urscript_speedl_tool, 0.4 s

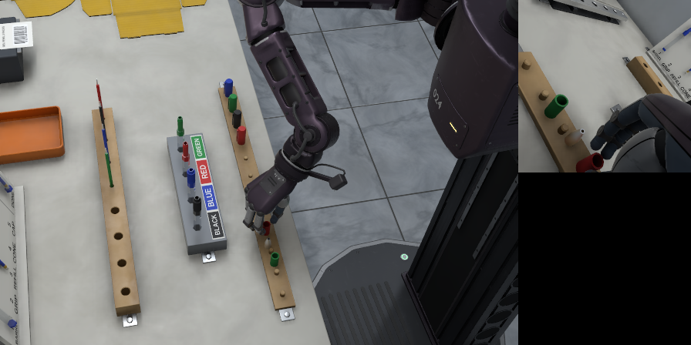R 80 1107 726, 0 100 0, -81 0 -58, 18, tips 13 24 104, 20 54 105, 6 54 105, -8 34 55, -18 32 50. Base. Camera 1146, 5 80 60, 100 -6 0

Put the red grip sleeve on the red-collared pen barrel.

speedl(in_tool([-0.001, 0.000, 0.010, 0.00, 0.00, 0.00]), a=5)
rq_move(244)
set_thumb([0.000, 0.012, 0.000])
set_index([0.000, -0.015, 0.000])
set_middle([0.000, -0.017, 0.000])
set_ring([0.000, 0.000, 0.000])
set_little([0.000, 0.000, 0.000])
set_base([0.000, 0.000, 0.000])
